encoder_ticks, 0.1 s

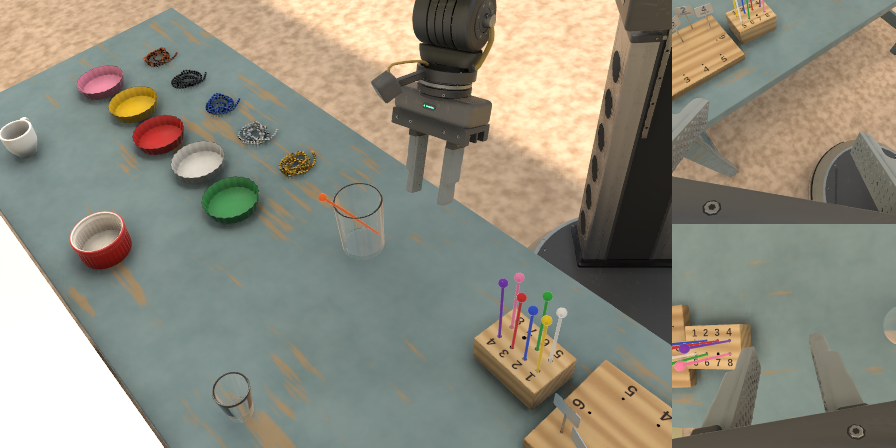R joints -30 117 29 133 -65 -12 9, 446 -461 215, 41 -15 -90, -61 -78 -15, 39. L joints 85 35 -63 126 -65 5 -90, 445 29 288, 7 -73 -67, -99 3 -14, 110. Torso joints 735. Camera 1066 -449 834, -66 -15 -73, -9 99 -12
1702,3381,2372,3564,1304,1913,2155,39,3020,2443,1330,3479,1313,2101,1021,110,735

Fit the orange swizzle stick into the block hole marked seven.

1798,3311,2302,3515,1226,1980,2031,39,3020,2442,1330,3479,1313,2101,1021,110,735
